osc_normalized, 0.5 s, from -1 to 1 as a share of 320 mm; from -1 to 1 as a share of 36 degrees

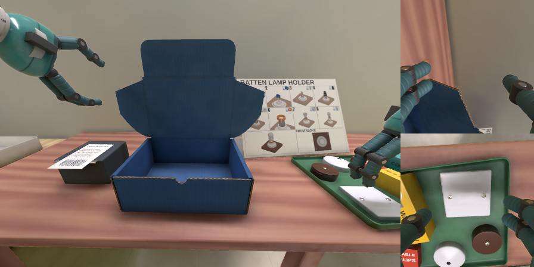R 430 -366 76, 0 0 -100, -2 100 0, 83, tips 0 -51 145, 12 50 147, -12 50 147. L 547 278 250, 87 -15 -48, 47 -8 88, 84, tips 0 51 146, 12 -50 147, -12 -50 147. Base. Head 2 22. Camera 201 3 255, 93 3 -38, 4 -100 0

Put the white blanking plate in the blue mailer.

[0.000, -0.003, -0.063, 0.000, 0.000, 0.000, -0.35, 0.000, -0.003, 0.000, 0.000, 0.000, 0.000, 0.000, 0.000, 0.000, 0.002, 0.001, 0.001, 0.000, 0.000, 0.000, -0.34, 0.000, 0.000, 0.000, 0.000, 0.000, 0.000, 0.000, 0.000, 0.000, 0.000, 0.000, 0.000, 0.000, 0.000]
